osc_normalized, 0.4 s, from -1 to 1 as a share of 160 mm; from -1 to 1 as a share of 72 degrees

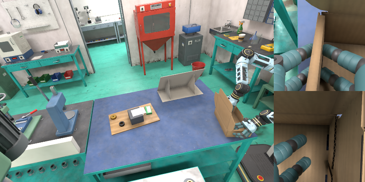R 499 -126 60, 40 0 -92, -2 -100 -1, 39, tips 18 -24 131, 19 31 132, -19 29 131, -19 -20 130. L 510 83 33, 77 5 -64, 4 -100 -3, 4, tips 18 9 127, 19 -11 129, -19 -12 129, -19 7 127. Base. Camera 1071 715 936, 9 -81 -58, -99 -2 -13

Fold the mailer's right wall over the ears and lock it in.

[-0.065, -0.030, 0.123, 0.035, 0.007, -0.027, -0.02, 0.000, -0.064, 0.000, 0.000, 0.066, -0.004, 0.000, 0.080, -0.004, 0.000, -0.066, -0.002, -0.002, 0.008, -0.031, -0.014, -0.006, -0.069, 1.00, 0.000, 0.000, 0.000, 0.000, 0.000, 0.000, 0.000, 0.000, 0.000, 0.000, 0.000, 0.000, 0.000, 0.000, 0.000]
